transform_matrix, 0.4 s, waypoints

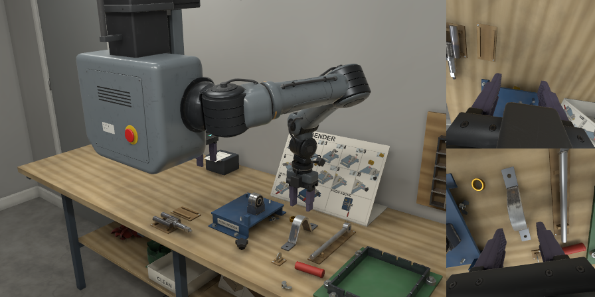R 473 -183 125, 0 0 -100, -1 -100 0, 52. L 462 242 187, 0 0 -100, 100 0 0, 63. Base. Camera -702 -908 818, 70 63 -34, 67 -75 -3
right matrix: 1.000 -0.008 -0.005 0.473 -0.008 -1.000 -0.005 -0.183 -0.005 0.005 -1.000 0.125; gripper: 0.052
left matrix: -0.005 1.000 0.000 0.462 1.000 0.005 -0.003 0.242 -0.003 0.000 -1.000 0.187; gripper: 0.063
base: 0.000 0.000 0.000

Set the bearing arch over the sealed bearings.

right matrix: 0.999 0.053 0.004 0.477 0.053 -0.999 -0.003 -0.176 0.004 0.003 -1.000 0.111
left matrix: -0.012 1.000 0.002 0.462 1.000 0.012 -0.009 0.242 -0.009 0.002 -1.000 0.187
